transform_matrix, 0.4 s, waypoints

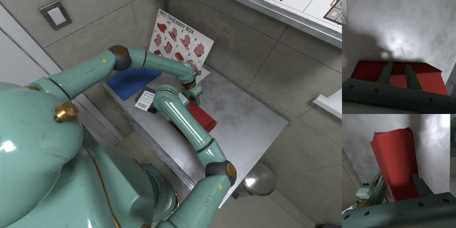R 428 33 1031, 35 -2 -94, -94 5 -35, 65. L 578 65 918, 7 -38 -92, -8 -92 37, 32. Base. Camera 181 -191 1670, 29 35 -89, 72 -70 -4
right matrix: -0.056 -0.936 0.348 0.428 -0.998 0.051 -0.023 0.033 0.004 -0.349 -0.937 1.031; gripper: 0.065
left matrix: 0.995 -0.078 0.066 0.578 -0.048 -0.925 -0.378 0.065 0.091 0.373 -0.923 0.918; gripper: 0.032
base: 0.000 0.000 0.000

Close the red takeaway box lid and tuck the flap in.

right matrix: -0.048 -0.936 0.348 0.435 -0.999 0.043 -0.021 0.032 0.004 -0.348 -0.937 1.000
left matrix: 0.995 -0.077 0.066 0.574 -0.047 -0.924 -0.379 0.060 0.090 0.374 -0.923 0.919
